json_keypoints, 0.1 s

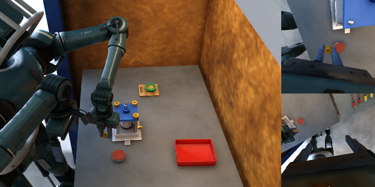R 299 -186 365, 0 0 -100, 0 -100 0, 110. L 330 88 103, -1 0 -100, 100 -9 -1, 23. Base. Camera 610 -768 1105, -12 74 -66, 98 17 2
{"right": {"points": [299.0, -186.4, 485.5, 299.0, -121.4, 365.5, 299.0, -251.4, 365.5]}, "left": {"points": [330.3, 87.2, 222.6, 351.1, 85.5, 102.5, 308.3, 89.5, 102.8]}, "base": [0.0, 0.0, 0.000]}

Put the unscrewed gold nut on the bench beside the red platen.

{"right": {"points": [299.0, -186.4, 485.6, 299.0, -121.3, 365.6, 299.0, -251.3, 365.6]}, "left": {"points": [325.9, 78.0, 181.1, 333.6, 71.9, 61.1, 317.0, 83.1, 61.1]}, "base": [0.1, -0.1, 0.000]}
